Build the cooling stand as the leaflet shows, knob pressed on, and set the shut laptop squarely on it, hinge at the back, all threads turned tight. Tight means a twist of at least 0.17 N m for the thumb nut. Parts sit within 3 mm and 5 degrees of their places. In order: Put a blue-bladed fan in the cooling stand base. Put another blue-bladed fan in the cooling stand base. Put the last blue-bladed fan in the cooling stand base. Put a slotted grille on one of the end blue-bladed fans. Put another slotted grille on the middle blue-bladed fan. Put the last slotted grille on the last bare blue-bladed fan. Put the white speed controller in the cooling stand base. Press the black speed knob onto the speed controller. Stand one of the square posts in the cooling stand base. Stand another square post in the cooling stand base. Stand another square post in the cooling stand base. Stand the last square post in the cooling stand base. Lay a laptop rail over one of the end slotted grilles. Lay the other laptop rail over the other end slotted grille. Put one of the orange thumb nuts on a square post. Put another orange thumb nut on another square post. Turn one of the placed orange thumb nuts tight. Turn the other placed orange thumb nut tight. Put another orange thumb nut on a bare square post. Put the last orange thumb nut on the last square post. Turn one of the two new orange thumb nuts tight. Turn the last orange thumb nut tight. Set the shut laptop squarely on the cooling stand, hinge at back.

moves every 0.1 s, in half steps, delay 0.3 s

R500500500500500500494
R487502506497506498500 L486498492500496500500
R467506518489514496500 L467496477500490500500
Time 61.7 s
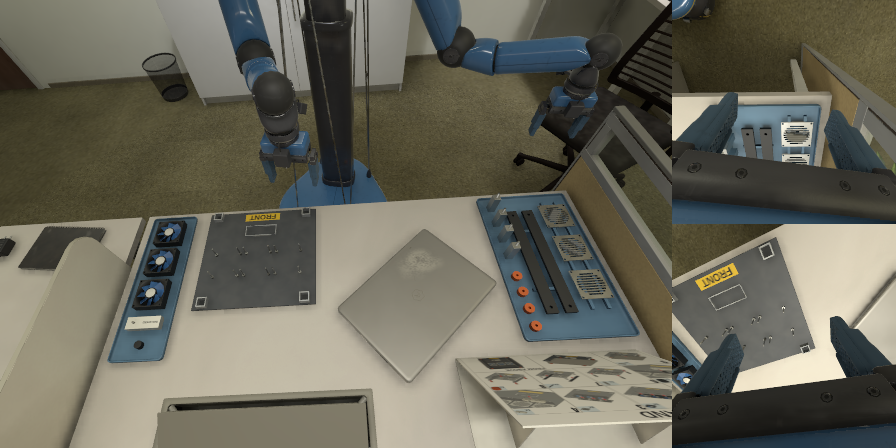C556 R464646381500600500599500484094e440611453 L641665433500600500599500484094e571618470

R444510530486524496500 L447496464500486500500
R430512538489530496500 L433494456500484500500
R420516542491532495500 L420494454500480500500
R417518544493534496500 L416494454500478500500
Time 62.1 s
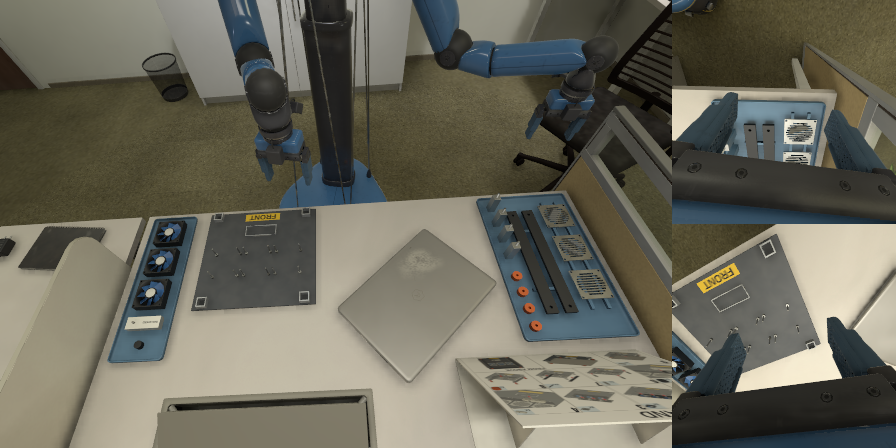C556 R460647383502600494597497477088e437615457 L637665429500600500599500489094e569619469

R416518546495536497500 L414494457499478502500
R416516546497536498500 L413494459499476502500
R417516547498536499500 L410496464498476499500
R416518549500536500500 L408496468497478498500
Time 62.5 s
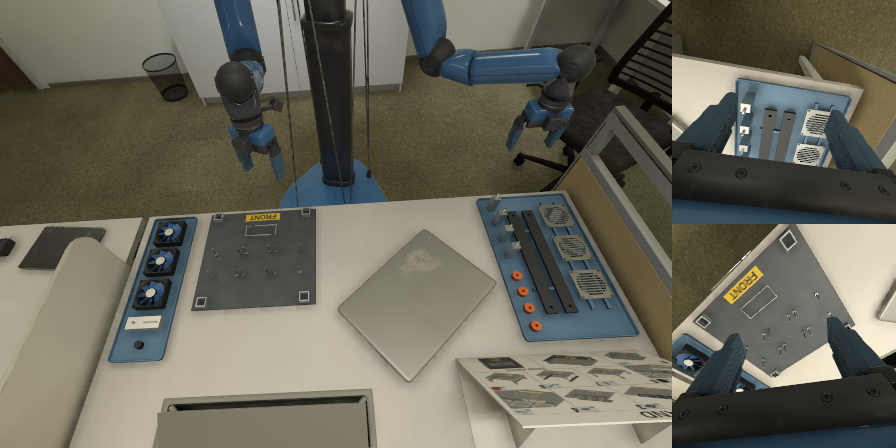C556 R442650393503599487588491453088e428624470 L619663419500600500600500505094e559623468

R414518549503536499500 L405494473496478500500
R414516549503536499500 L405494477494478499500
R414516549503536499500 L405494480492478498500
R415516548503536499500 L405494484491478499500
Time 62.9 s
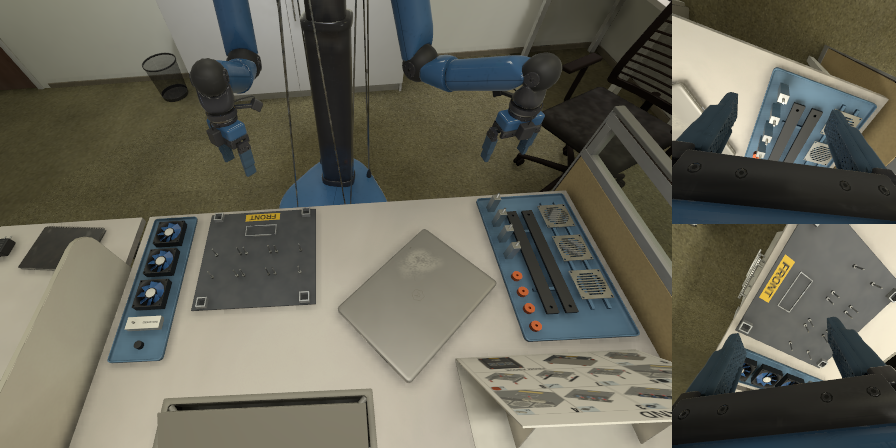C556 R423654403500599485571489431088e422629483 L599662411502600499597499523094e549627469

R416516549505536499500 L404494491493478500500
R415518550505536499500 L402496494494478503500
R415518550504534500500 L403496497494478503500
R415516550505536499500 L402494501494478503500
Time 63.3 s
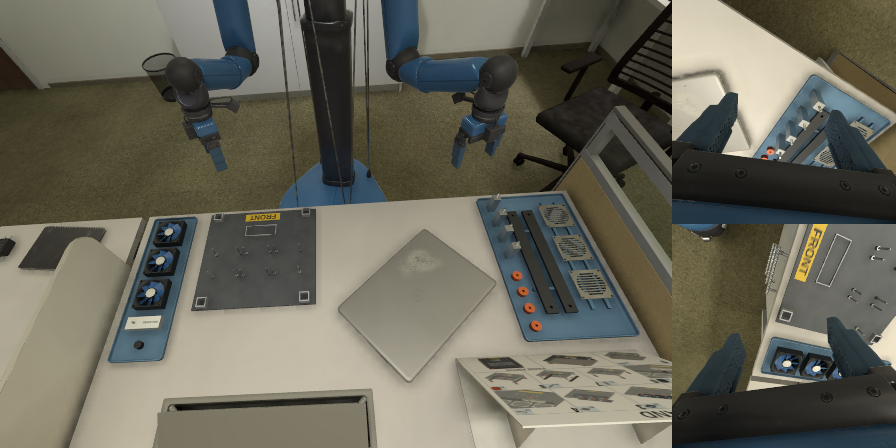C556 R403658414498599487549490413088e418631492 L577661407504600494592499540094e538631475

R416516549505536499500 L404494507494478506500
R416518549505536499500 L403496511496480507500
R416518549506536497500 L402496513496480507500
R416516549506534497500 L403496516496480507500
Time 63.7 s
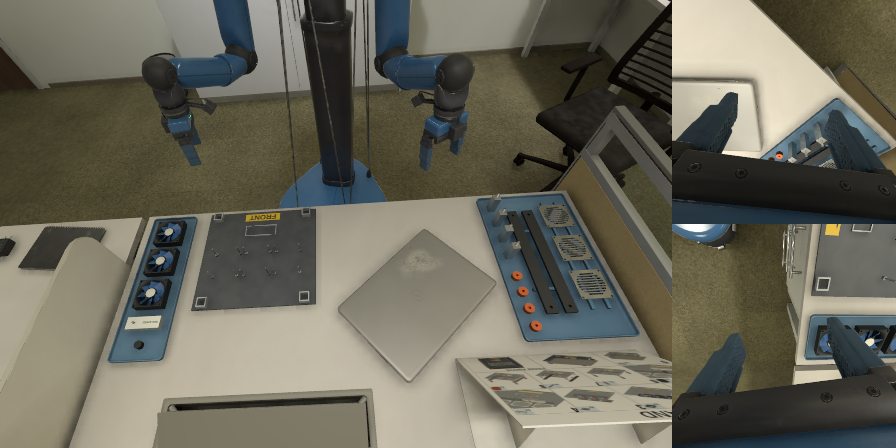C556 R384662425497600492523493403088e416632498 L555660407504599490583502555094e531632482

R423514545506532497500 L403496520498482508500
R434512538505528499500 L404496523497482510500
R455508525504518500500 L404496526497482510500
L405496528499482509500
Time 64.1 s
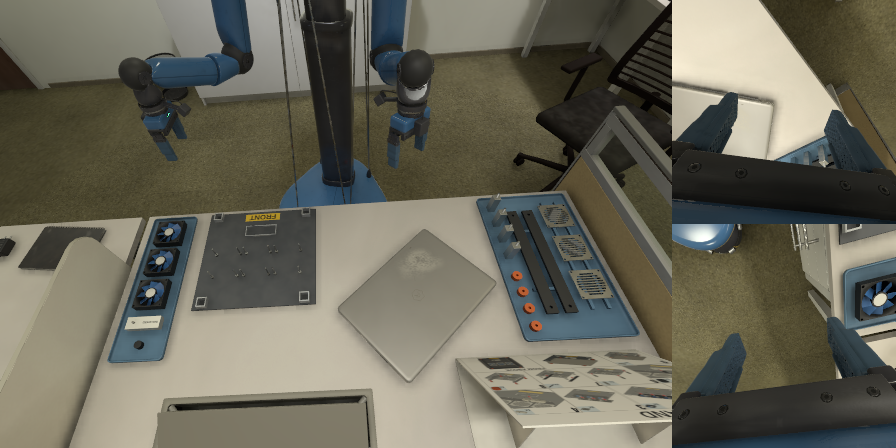C556 R366666436499600497496497400088e413632498 L533659410502599487574507567094e527633490

R497498501502502501500 L406496531501482510500
L408496532501482510500
L416496530501484510500
L428496528499488509500
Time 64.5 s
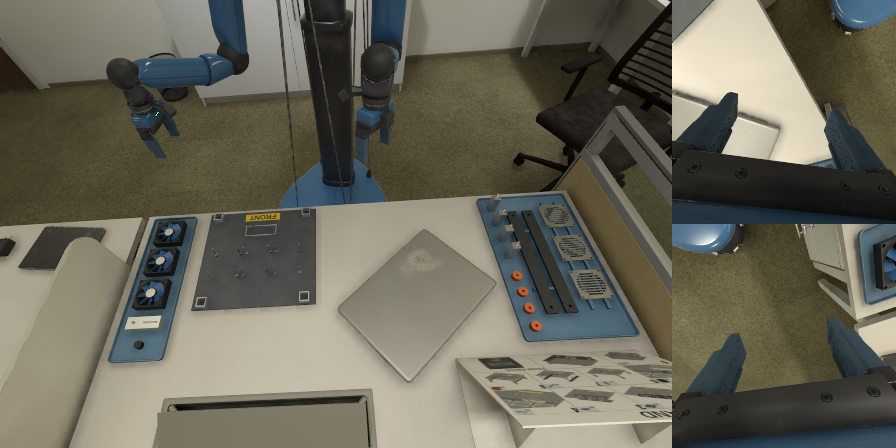C556 R358667440500600499485499401088e410632497 L512658416498599486563512577094e528633496

R500500500 L451498520500492507500
L479500509
hold
hold
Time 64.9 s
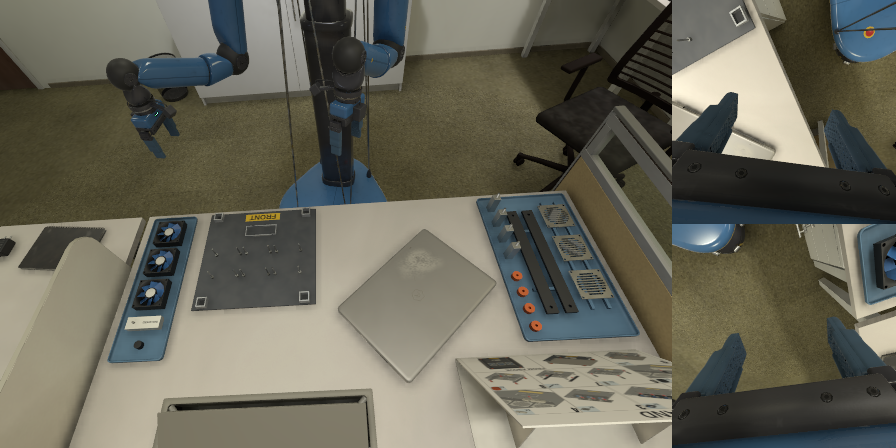C556 R358667440499600500485500401088e410632497 L495657423494599485553516583094e529633497

hold
hold
hold
B505497504
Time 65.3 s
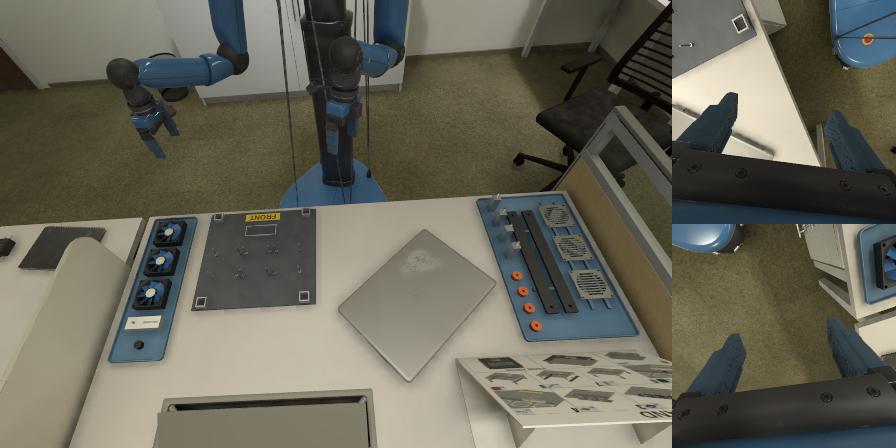C556 R358667440499600500485500401088e410632497 L493657423493599485552516584094e529633497

B512494510
B519490515
B525486520
B531483524
B534482527
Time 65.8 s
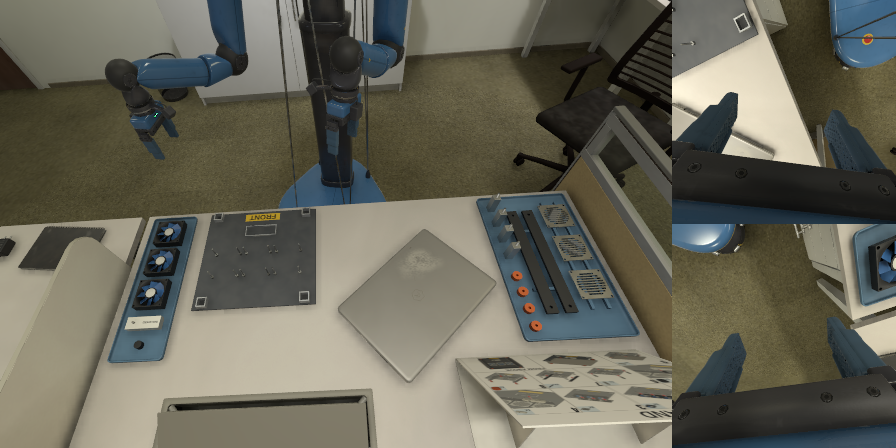C556 R358666437499600499486499401088e409632494 L493657422493599485551517585094e528633495

B535482528
B534482529
B532484527
B529486523
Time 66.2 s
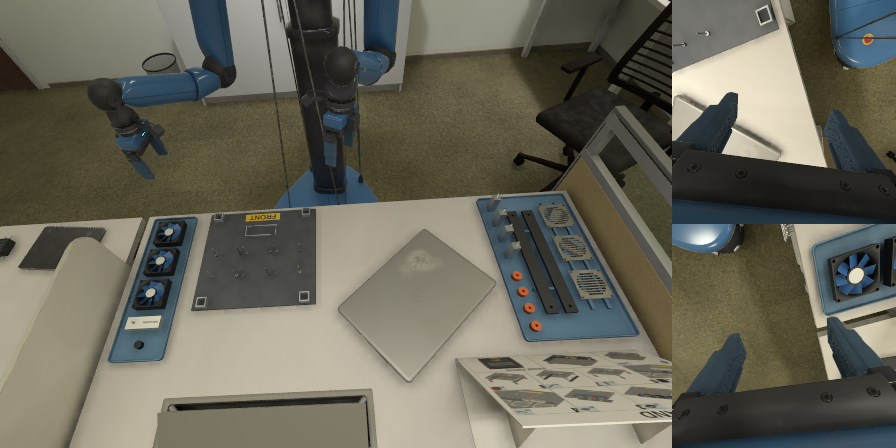C556 R355667416499600500493500400088e402632477 L491657411494599485545516588094e521633487

B524488519
B517490514
B509495508
hold
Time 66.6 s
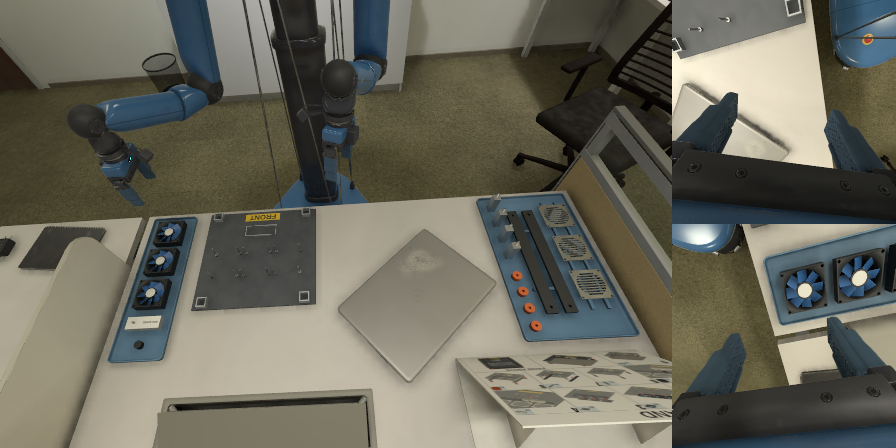C556 R355667393499600500501500400088e396632458 L491657399495599485537516591094e514633478

hold
hold
hold
hold
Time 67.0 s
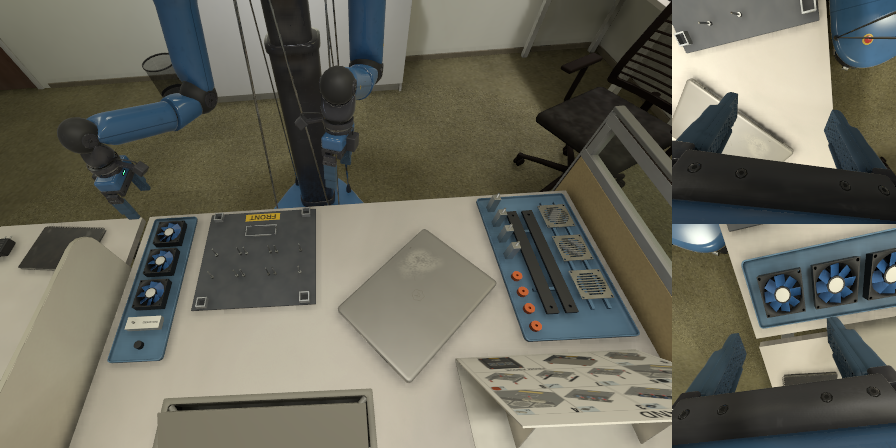C556 R355667385500600500504500400088e395632451 L491657395496599485535516592094e512633474

hold
hold
hold
hold
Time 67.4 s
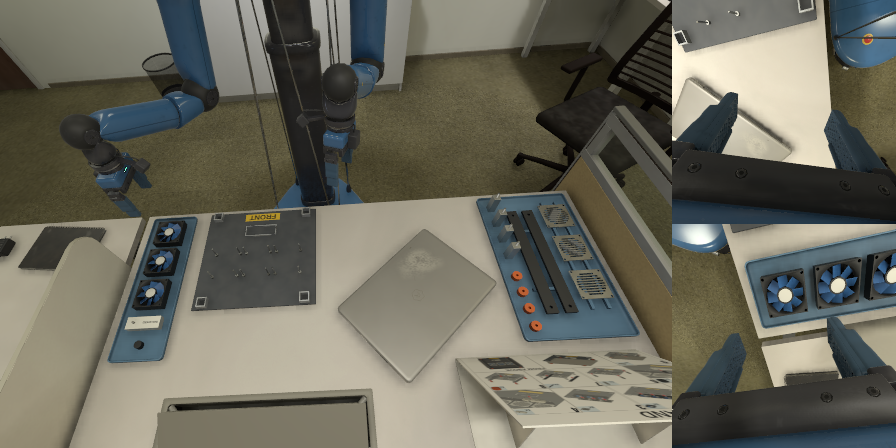C556 R355667386499600500504500400088e395632452 L491657396496599484535516592094e512633475

R502502501 L502502501
R500512500e500512500 L500512500e500512500
R498528499e500528500 L498526499e500528500
R500540500e500538500 L498540499e500538500
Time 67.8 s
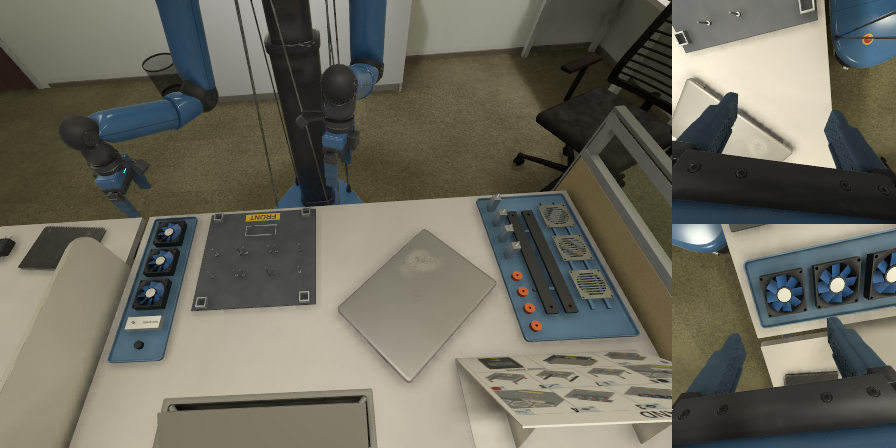C556 R355667386499600500504500400088e395632452 L491657395496599484535516592094e512633474

R500548500e501540503 L500550500e500540504
R500548500e501540503 L502548501e501540505
R500540500e500540500 L500540500e500540500
R500536500e500540500 L500536500e499540497
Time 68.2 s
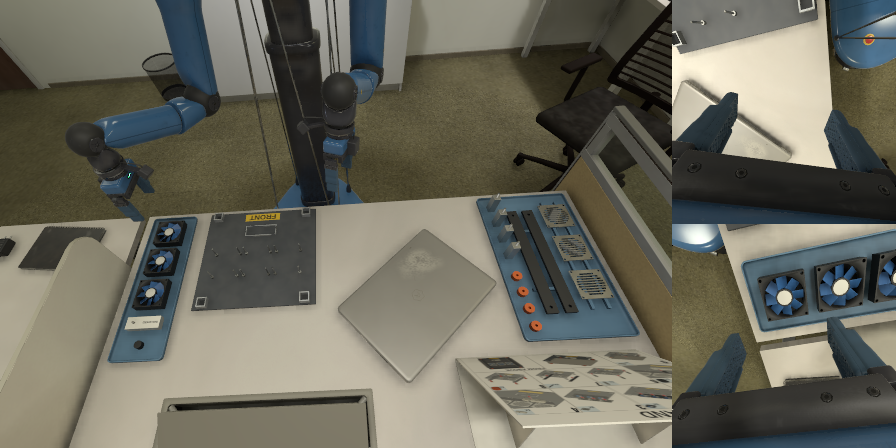C556 R355673386499600500504500400088e395637452 L491663395496599484535516592094e512638475

R500540500e500540500 L500538500e500540500
R500538500e500540500 L500538500e500540500
R500536500e500540500 L500538500e500540500
R500538500e500540500 L500538500e500540500
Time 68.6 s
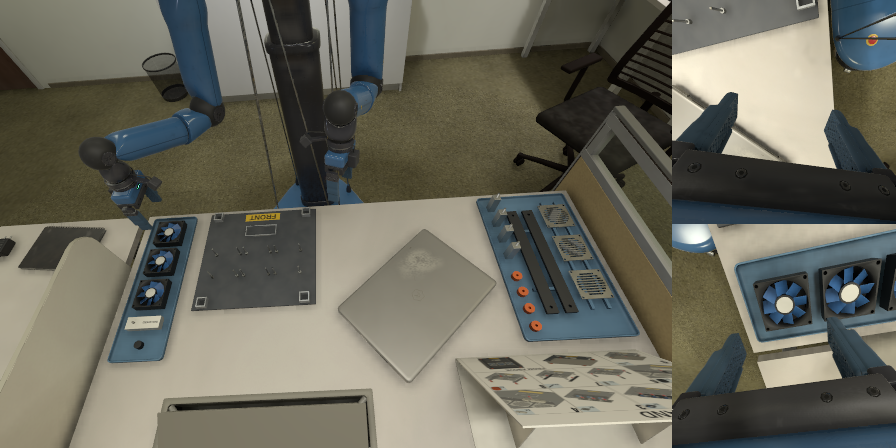C556 R355683386499600500504500400088e395646452 L491673395496599484535516592094e512647475

R500540500e500540500 L500538500e500540500
R500532500e498540499 L500530500e499540497
R500516500e499530497 L500516500e499532495
hold
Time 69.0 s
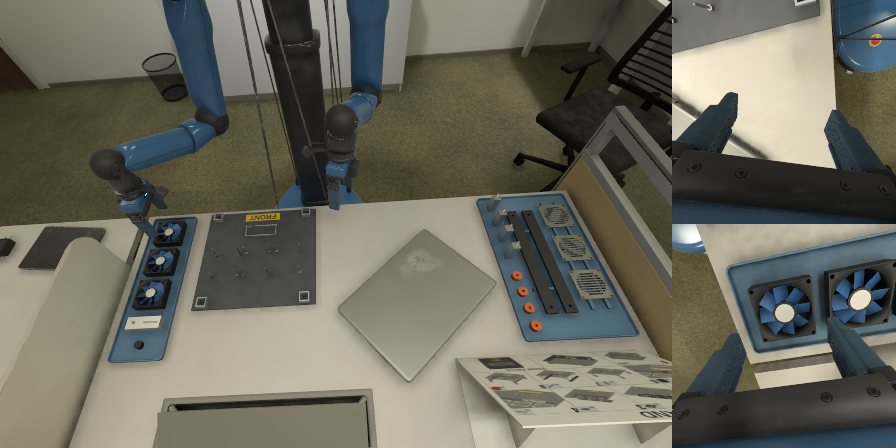C556 R355692386499600500504500400088e395655452 L491682395496599484535516592094e512656475

hold
hold
hold
hold
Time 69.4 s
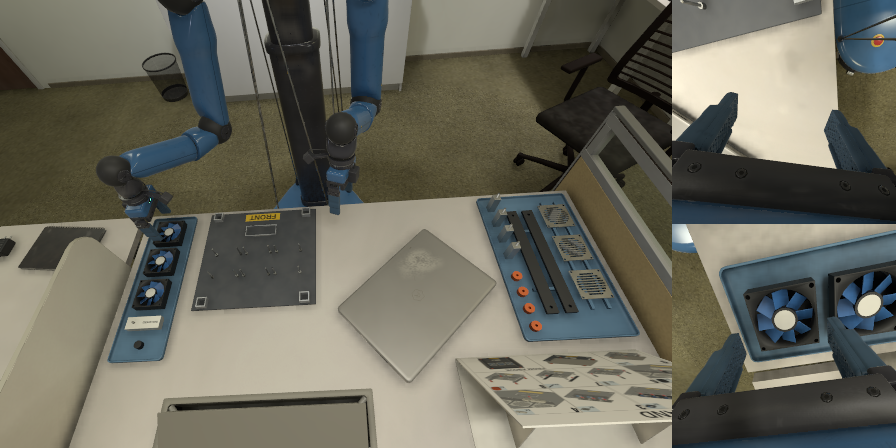C556 R355696386499600500504500400088e395661452 L491686395496599484535516592094e512662474

R504526500
R508548498501500498500
R505550499
R503542499
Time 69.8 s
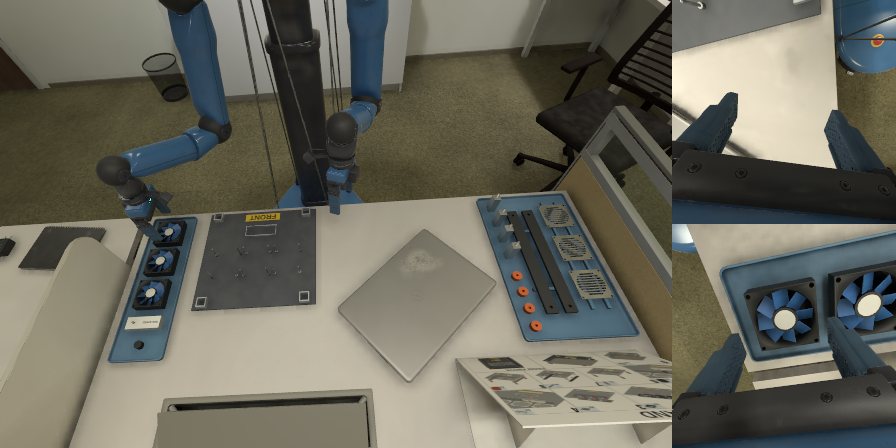C556 R355696386499600500504500400088e395661452 L491686395496599484535516592094e512662474

R500530500
R500518500
R500508500
hold
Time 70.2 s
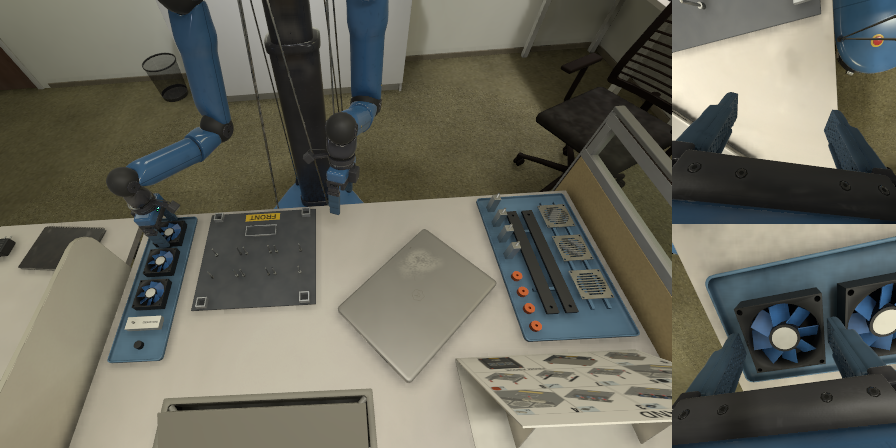C556 R356706385500600500504500400088e396661453 L491686395496599484535516592094e512662474

hold
R500500500500500500460
R500500500500500500460
R500500500500500500460
R500498500500500500460
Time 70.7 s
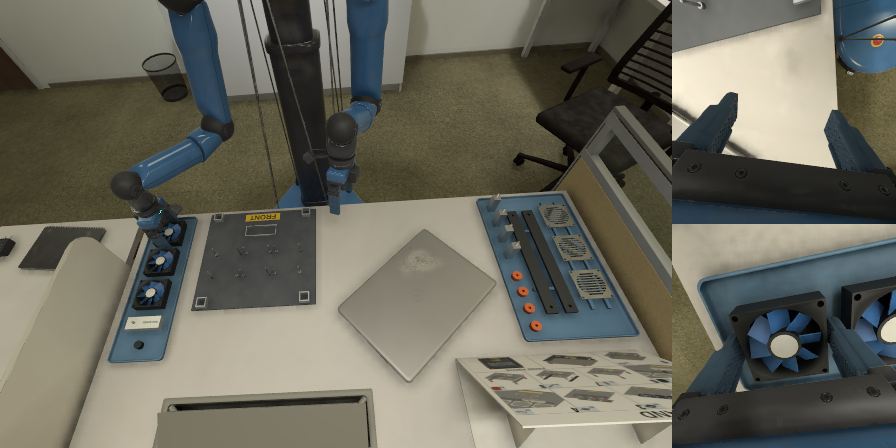C556 R356709385500600500504500400088e396661454 L491686395496599484535516592094e512662474

R500496500500500500490
R500474500500500500490
R505454499500500500490
R527450490
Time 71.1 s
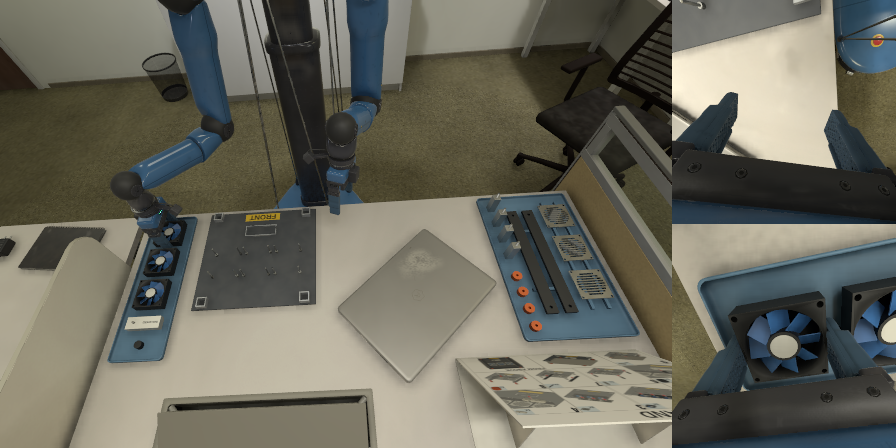C556 R356709385500600500504500400079e396661454 L491686395496599484535516592094e512662474

R553456480
R572468472497500501500
R584478467
R586482467496500500500
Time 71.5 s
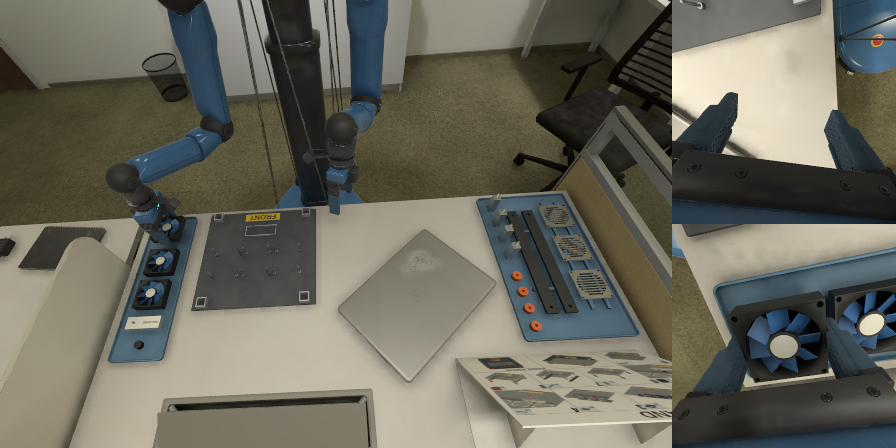C556 R360700384500600500504500400079e396661453 L491686395496599484535516592094e512662474

R587482465493500500500
R589486466494500499500
R589490466
R589492466
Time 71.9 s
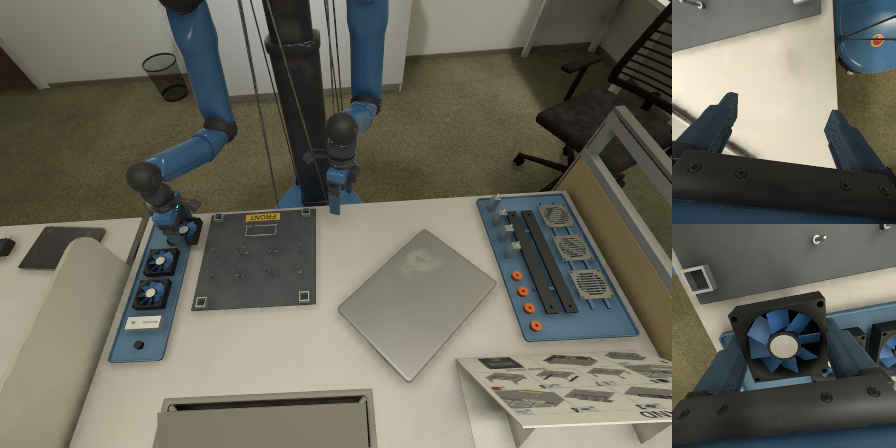C556 R379695377499600497504497400079e399661452 L491686395496599484535516592094e512662474

R590492464499500497500
R590494464
R589494466499500497500
R586492467
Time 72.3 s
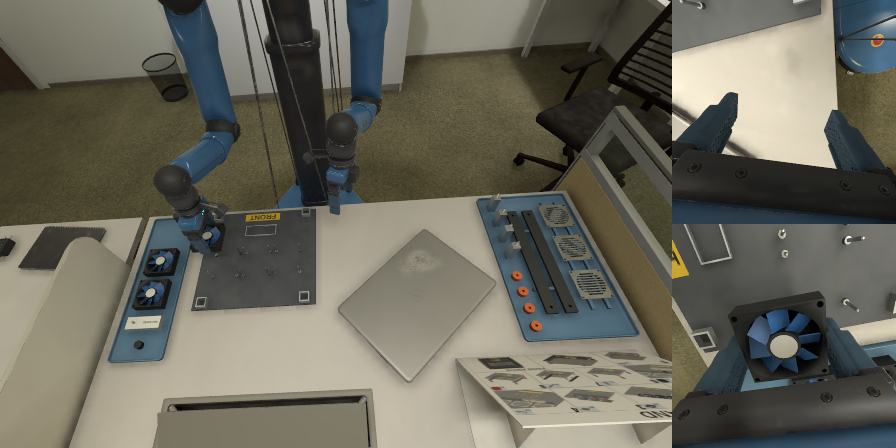C556 R399692369499600495504495400079e402661448 L491686395496599484535516592094e512662474

R584492467502498497500
R576494472504498498500
R561498478504500500500
R535510488504500500500
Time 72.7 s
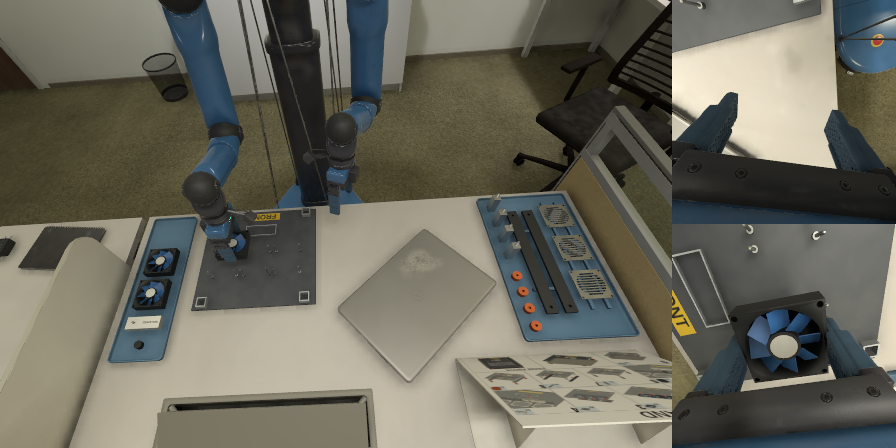C556 R418691362500600495504495400079e406659440 L491686395496599484535516592094e512662474

R511522497504500500500
R499518502
hold
hold
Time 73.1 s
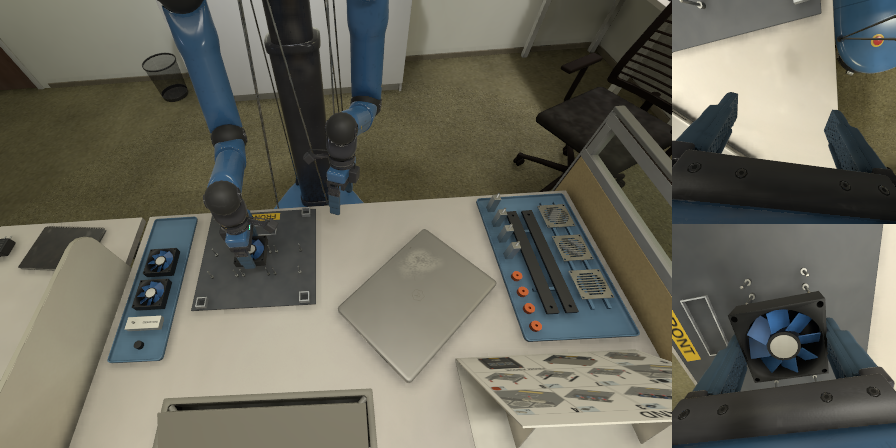C556 R430693358500600499505499400079e411656433 L491686395496599484535516592094e512662474

hold
R497508501
R496518500501502498500
R497520501
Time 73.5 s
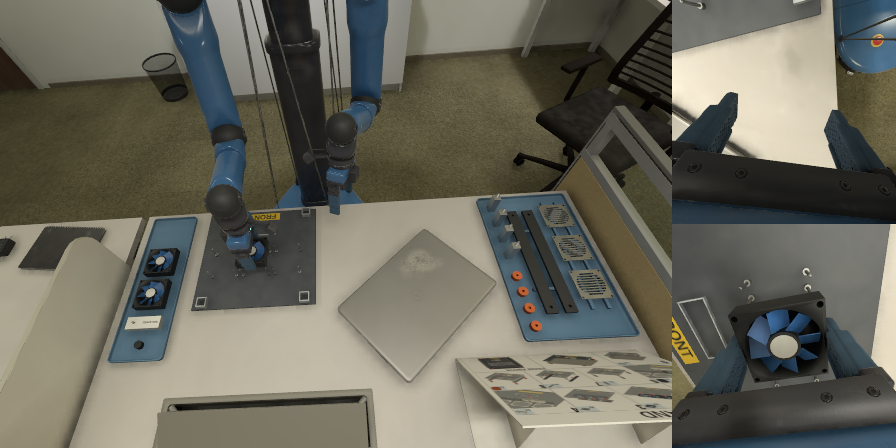C556 R429694358500600500505500400079e411656433 L491686395496599484535516592094e512662474

R499516502500500500500
R500524500
R500534500
R500532500
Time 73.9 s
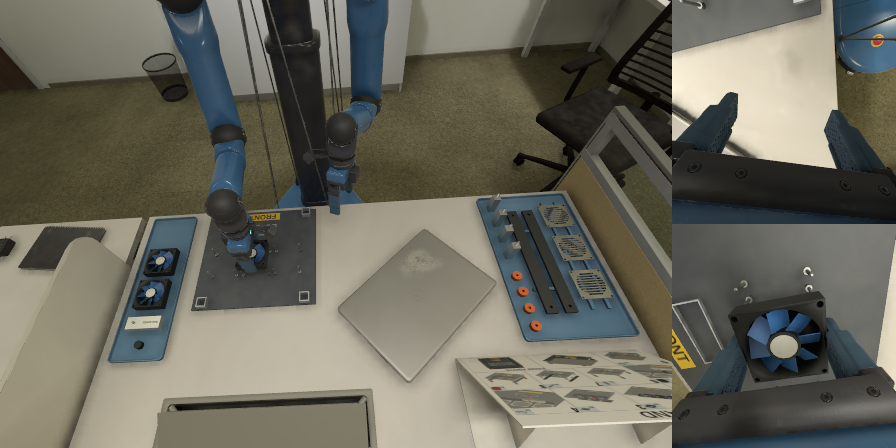C556 R429698358501600500504500400079e410656434 L491686395496599484535516592094e512662474

R500522500
R499514502
R500510500
hold
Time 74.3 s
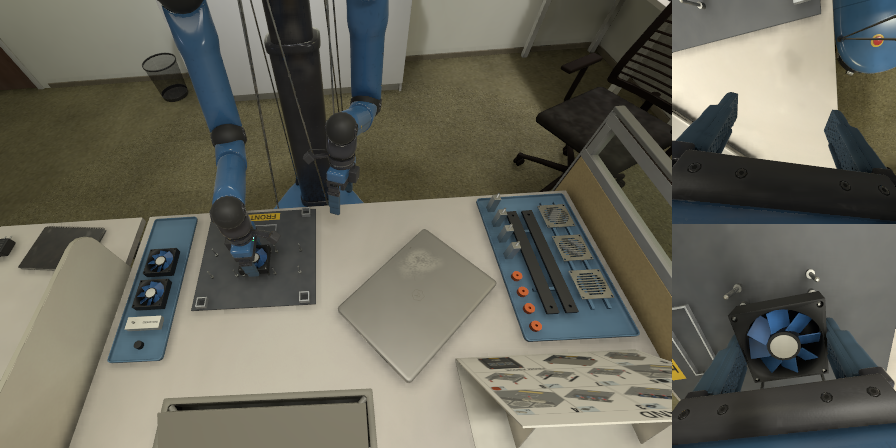C556 R429704358500600500504500400079e410657435 L491686395496599484535516592094e512662474

hold
hold
R499502502500500500510
R499502502500500500509
L500500500
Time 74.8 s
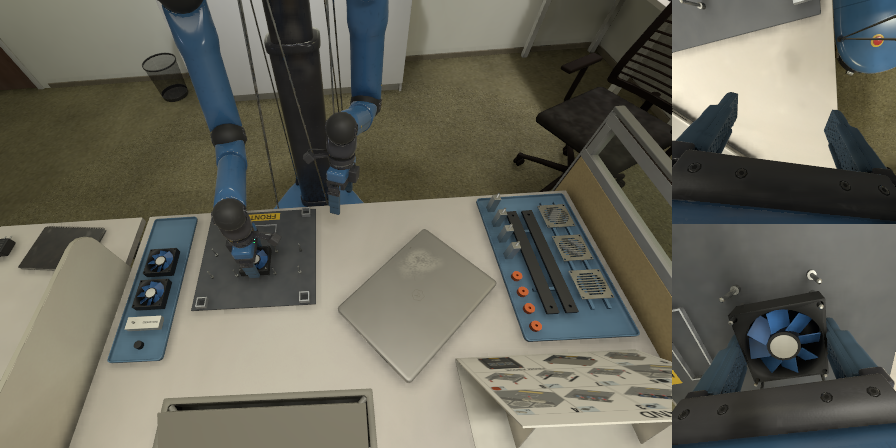C556 R429706358500600500504500400079e410657435 L491686395496599484535516592094e512662474

hold
hold
hold
R500484500
R500460500
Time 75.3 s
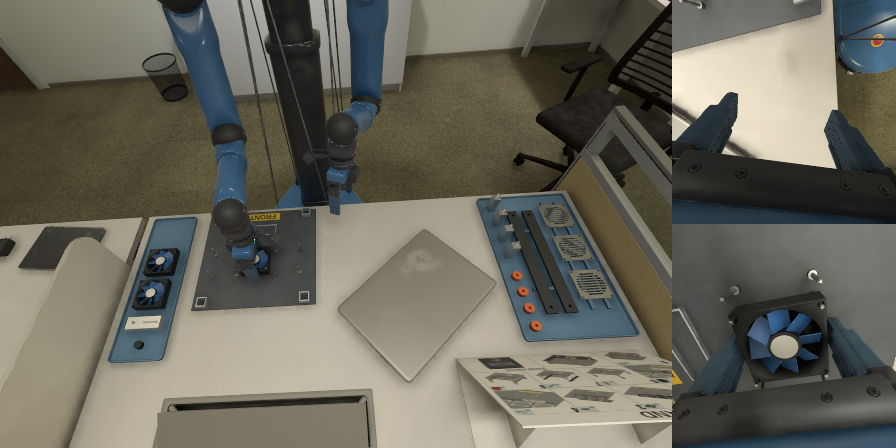C556 R429706358500600500504500400088e410657435 L491686395496599484535516592094e512662474

R487446499
R460450502
R431466504
R410486503
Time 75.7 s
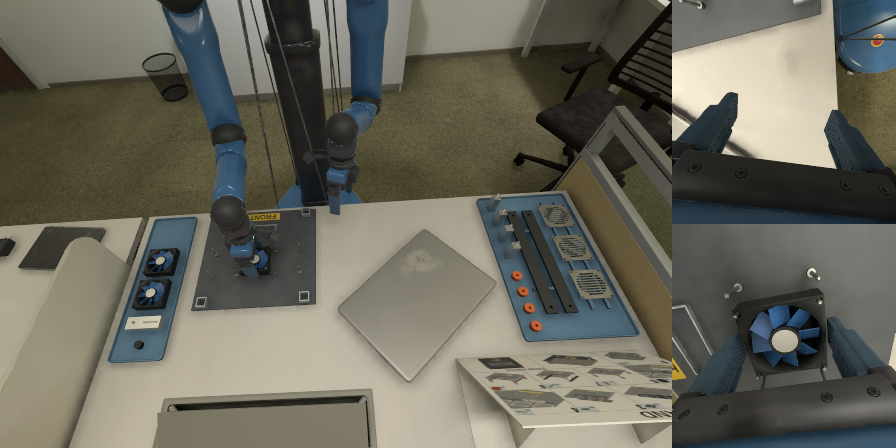C556 R428702358500600500504500400088e410657435 L491686395496599484535516592094e512662474

R400498505
R399500504
R399500504
R399500504
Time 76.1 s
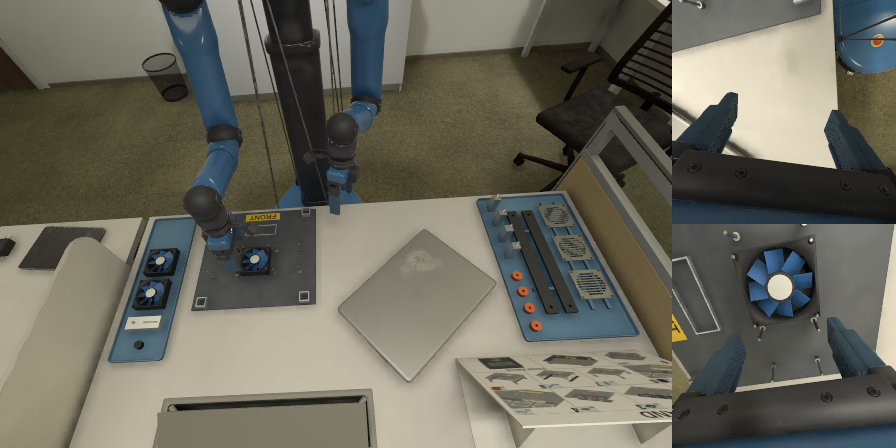C556 R415695359501600500504500400088e406657435 L491686395496599484535516592094e512662474

R399502504
R399504504
R399504504
R399504504
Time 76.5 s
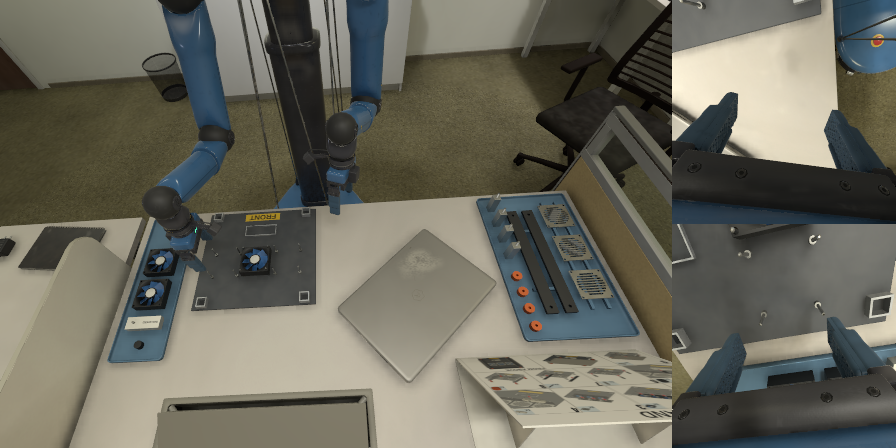C556 R392695359501600500504500400088e400657436 L491686395496599484535516592094e512662474

R406506506
R419504504
R443502502
hold
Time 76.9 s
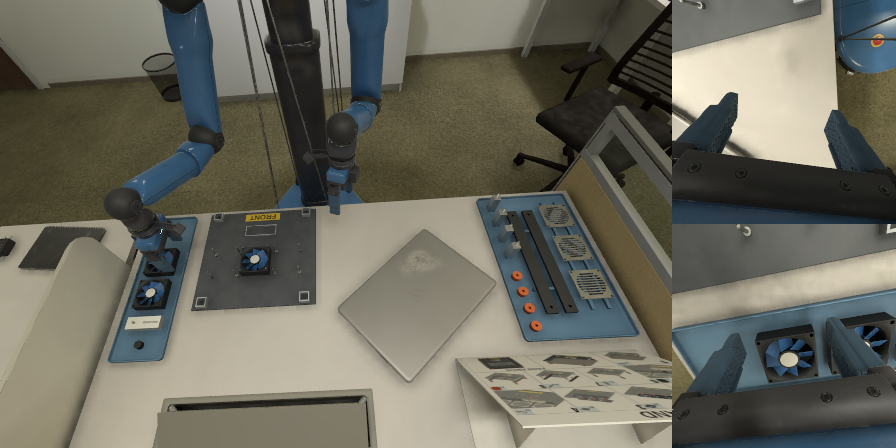C556 R369696360501600500504500400088e393656434 L491686395496599484535516592094e512662474

R497498501
hold
hold
hold
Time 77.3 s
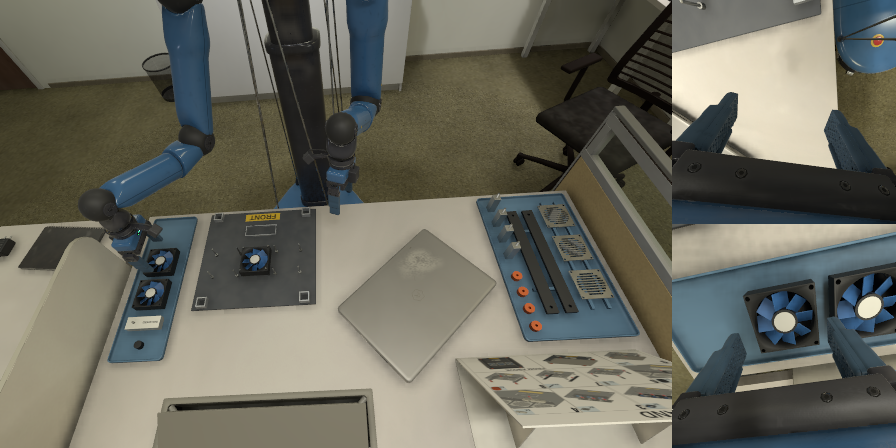C556 R356697361501600500504500400088e388654432 L491686395496599484535516592094e512662474

R503524499
R504548498499498502500
R503550499
R500540500
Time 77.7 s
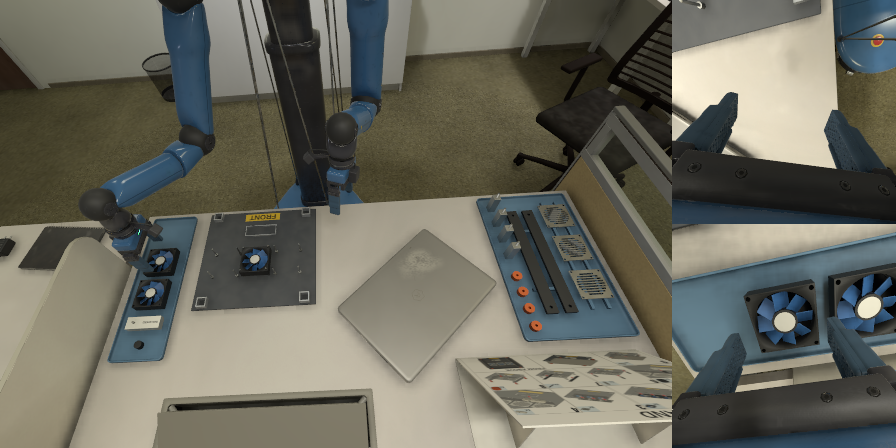C556 R357696361500600500504500400088e388655432 L491686395496599484535516592094e512662474

R500528500
R500518500
hold
hold
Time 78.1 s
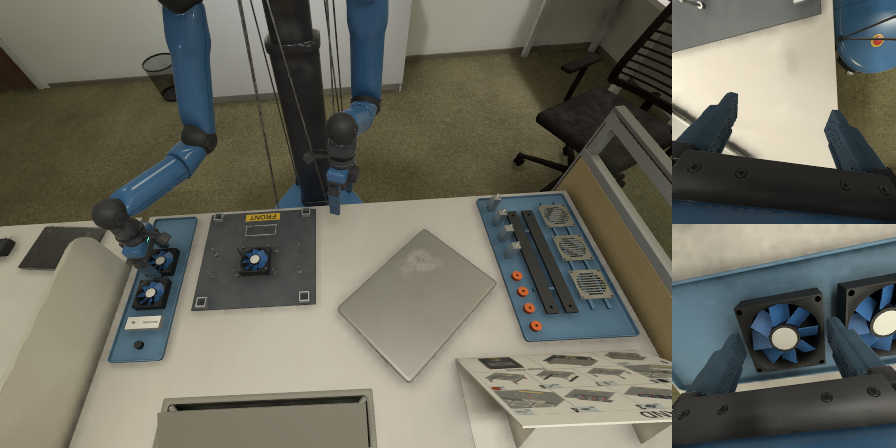C556 R357706360500600500505500400088e389655433 L491686395496599484535516592094e512662474

hold
R502500501500500500460
R502500501500500500460
R500500500500500500460
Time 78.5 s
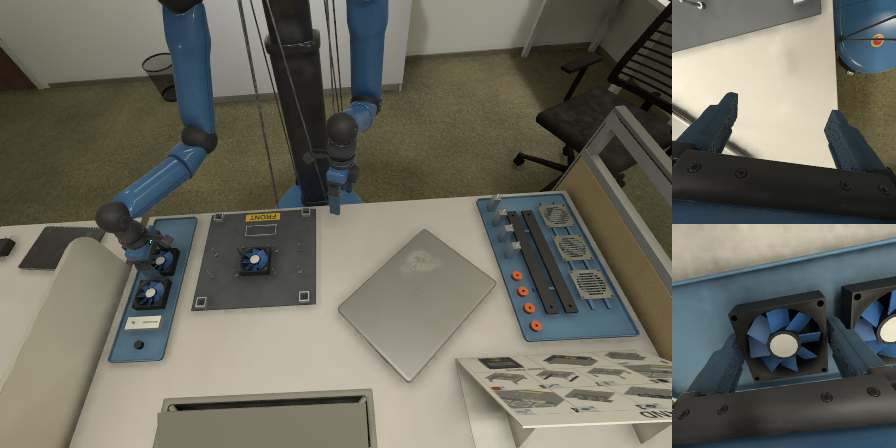C556 R357709360499600500505500400088e389655434 L491686395496599484535516592094e512662474

hold
R500500500500500500460
R500498500500500500490
R500486500500500500490
R500460500500500500490
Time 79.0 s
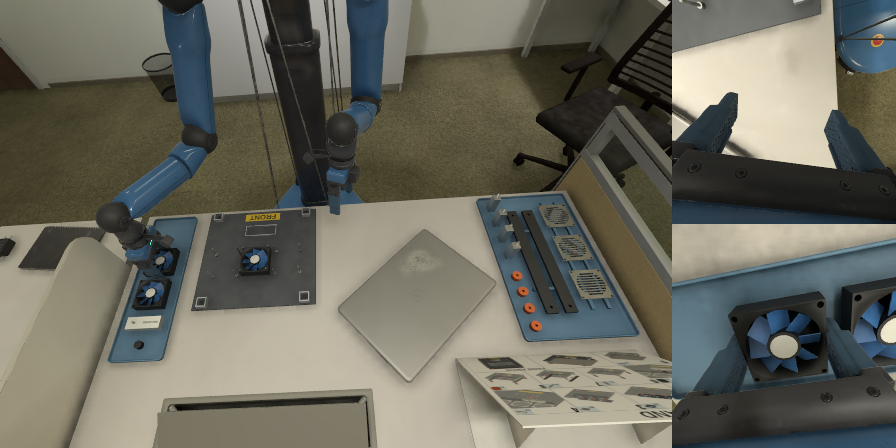C556 R357709360499600500505500400079e389655434 L491686395496599484535516592094e512662474

R519448499
R550452497
R575462495
R589470494
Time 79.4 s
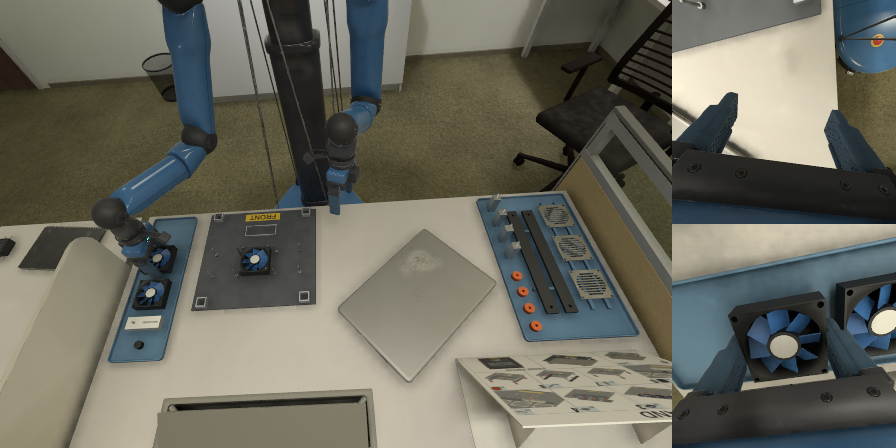C556 R358703360499600500505500400079e389655434 L491686395496599484535516592094e512662474

R596476493
R596478493
R596482493
R596484493497502498500
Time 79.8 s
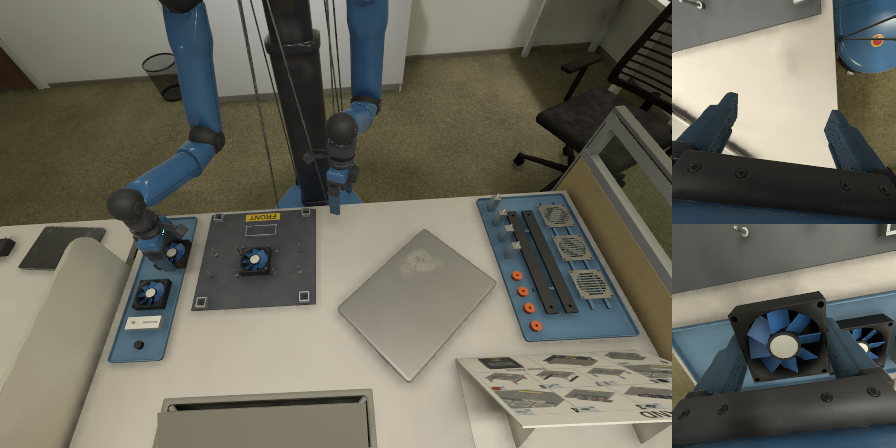C556 R375695359499600500505500400079e394656434 L491686395496599484535516592094e512662474

R590486492494502499500
R578488492496500500500
R555500497
R523518500505500499500
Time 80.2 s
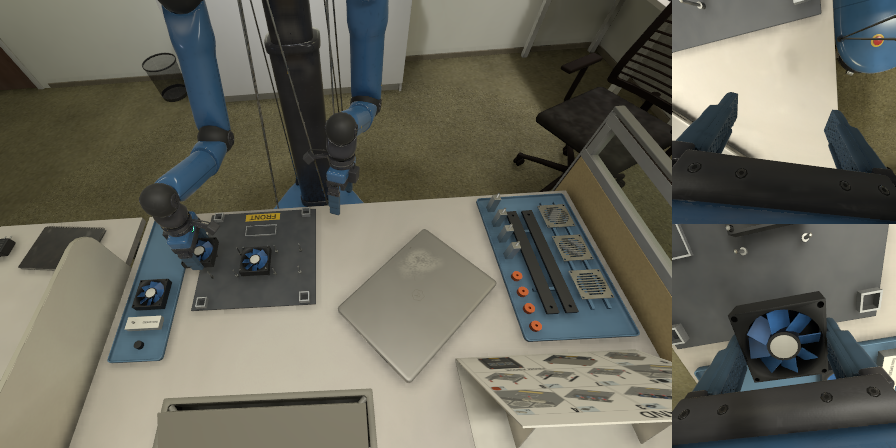C556 R396692358499600498504498400079e401657435 L491686395496599484535516592094e512662474

R503522502
R497510501503500499500
hold
hold
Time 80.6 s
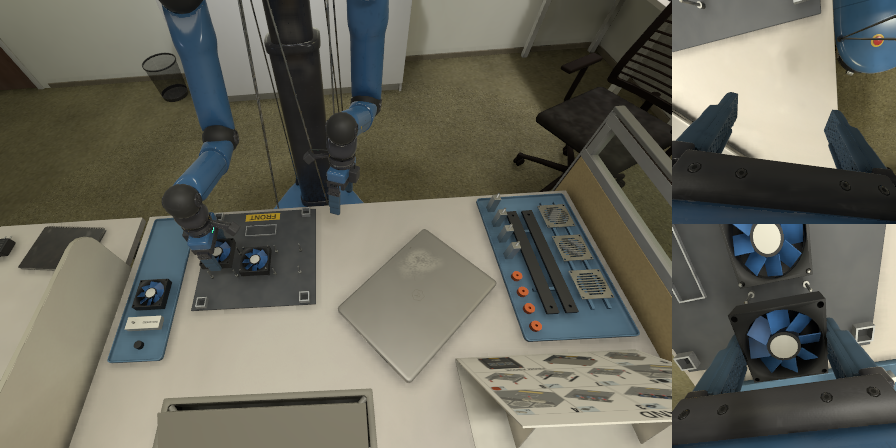C556 R406693357499600499504499400079e404657435 L491686395496599484535516592094e512662474

hold
R503510499
R503520499500498500500
R502520501
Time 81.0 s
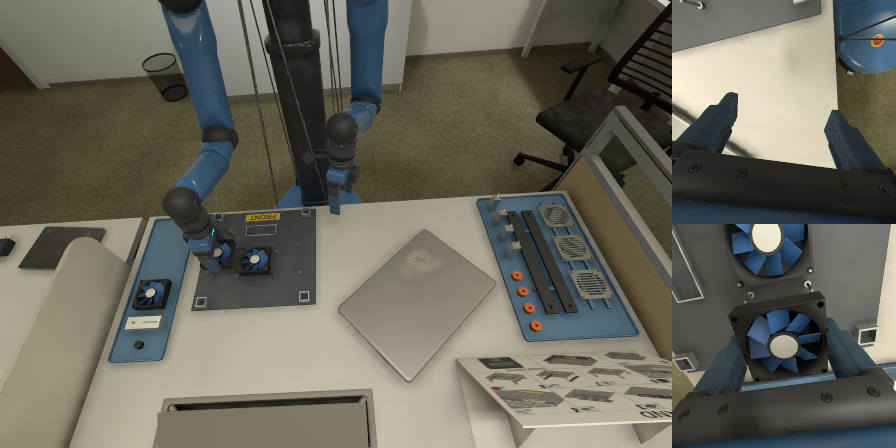C556 R406694357499600500504500400079e404657434 L491686395496599484535516592094e512662474

R502516501
R500524500
R500534500
R500530500
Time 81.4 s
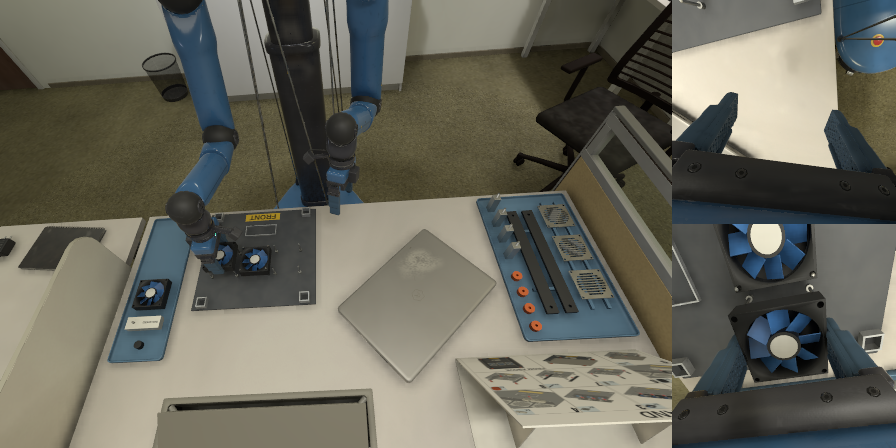C556 R406698357499600500505500400079e404657435 L491686395496599484535516592094e512662474

R500520500
R500514500
R500510500
hold
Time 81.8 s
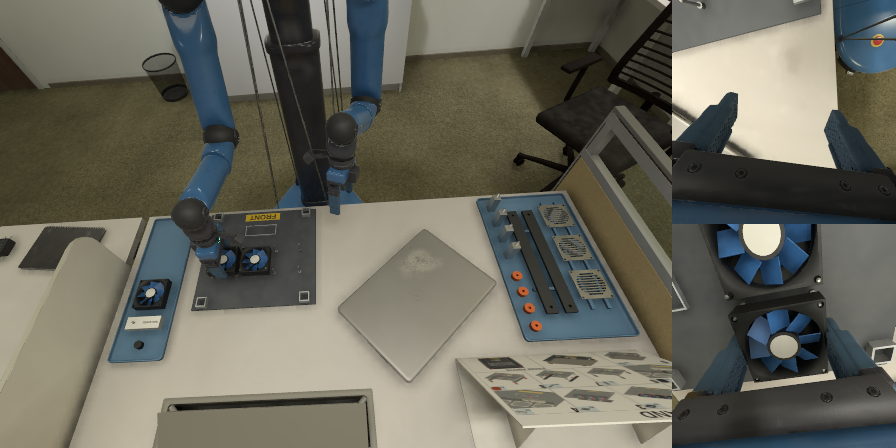C556 R406704357499600500505500400079e404657436 L491686395496599484535516592094e512662474

R501502503
hold
hold
R500502500500500500510
R500502500500500500509
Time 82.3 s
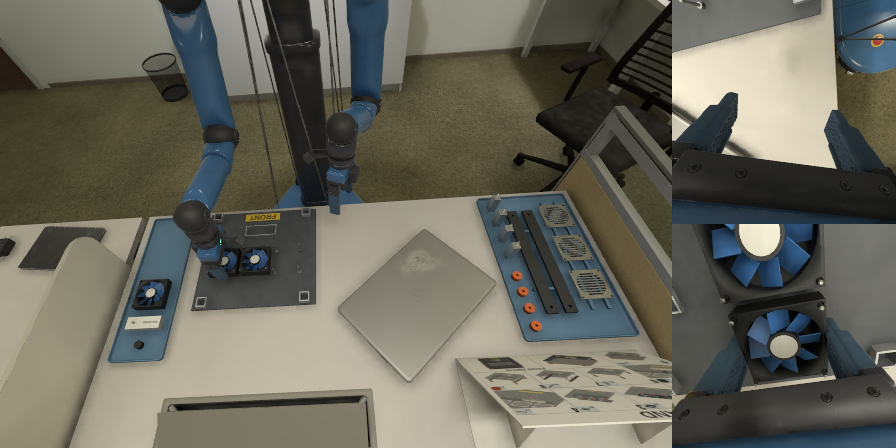C556 R406706357499600500505500400079e404657437 L491686395496599484535516592094e512662474

hold
hold
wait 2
R499496502
R499476502
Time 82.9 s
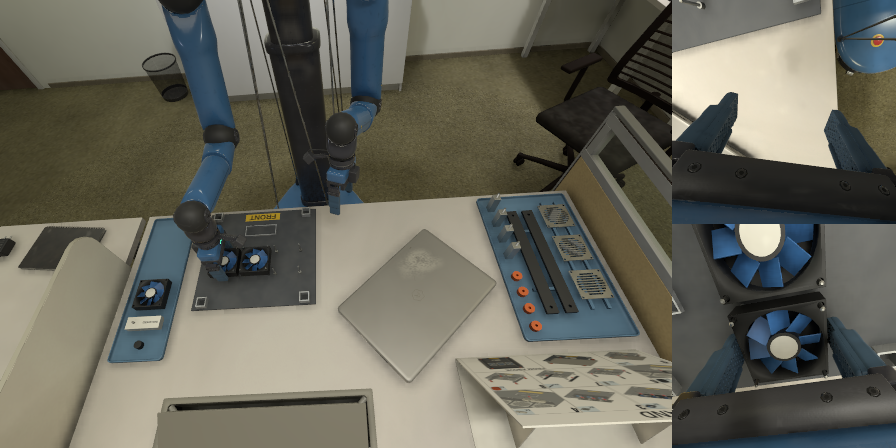C556 R406706357499600500505500400088e404658437 L491686395496599484535516592094e512662474

R498456499
R484448491
R463452483
R442470473
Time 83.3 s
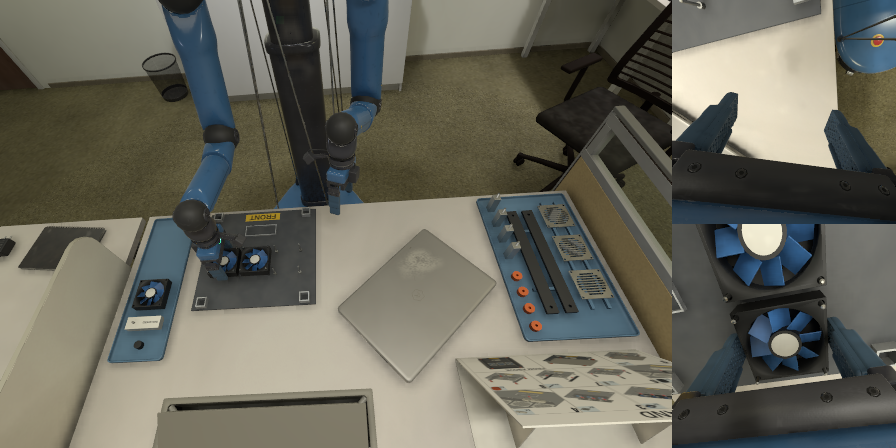C556 R406704357499600500505500400088e404658437 L491686395496599484535516592094e512662474

R425490466
R415500463
R414502462
R415504463
